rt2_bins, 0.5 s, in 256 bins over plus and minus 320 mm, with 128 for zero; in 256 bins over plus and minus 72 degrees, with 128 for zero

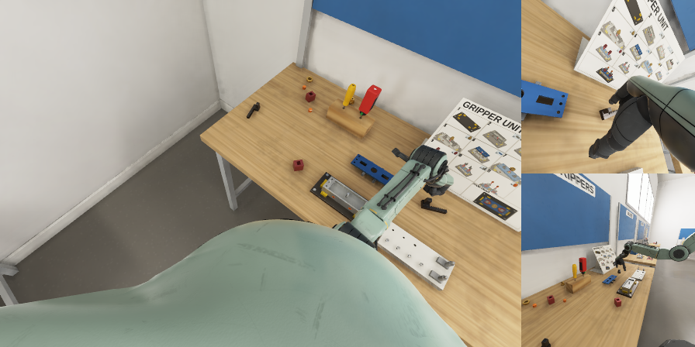R 610 -430 83, -18 -7 -98, 60 -80 -6, 70, tips 20 -6 149, 20 114 152, 7 53 89, -13 48 79. Base. Camera 96 16 887, 49 12 -86, 24 -97 0

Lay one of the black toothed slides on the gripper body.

0 131 111 128 129 115 175 154 128 135 128 128 124 128 128 128 128 128 128 128 128 128 128
